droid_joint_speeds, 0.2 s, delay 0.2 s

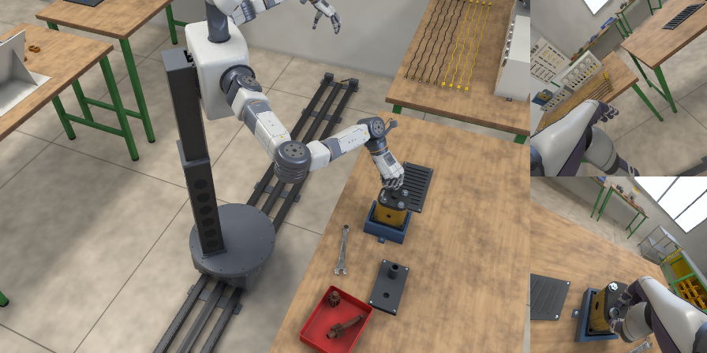R joints 64 85 -72 107 48 -84 93, 473 -553 183, -1 0 -100, 39 -92 0, 10, tips 14 29 124, 15 66 125, 6 44 64, -10 42 57, -22 41 52. L joints 60 54 -40 65 87 -75 -40, 645 425 217, 0 0 -100, -76 65 0, 96, tips 15 10 123, 21 -103 125, 4 -104 126, -13 -104 122, -29 -103 103. Torso joints 815. Base. Camera -216 -1457 1372, 19 66 -73, 95 -30 -3

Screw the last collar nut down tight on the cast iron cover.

[-0.13, 0.25, 0.00, -0.28, 1.08, 1.15, -2.25, 0.88, 0.000, 0.000, 0.000, 0.006, 0.003, 0.001, 0.000, -0.007, 0.016, 0.000, 0.002, 0.008, -0.005, 0.004, 0.001, 0.00, 0.00, 0.00, 0.01, 0.00, 0.00, 0.00, 0.00, 0.000, 0.000, 0.000, 0.000, 0.000, 0.000, 0.000, 0.000, 0.000, 0.000, 0.000, 0.000, 0.000, 0.000, 0.000, 0.000, 0.000, 0.000, 0.00]
